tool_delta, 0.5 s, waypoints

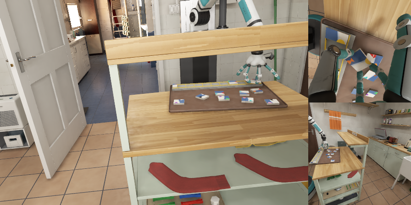R 538 438 1281, 0 100 0, -63 0 -78, 57, tips 0 -36 146, 111 -36 130, 21 30 146, -21 30 145, -110 -36 130. Base. Camera 496, -3 38 92, 100 9 0

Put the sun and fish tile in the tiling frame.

R458445510501499436485t500518493i500500500m493486495r507487495l499500499 B500500500
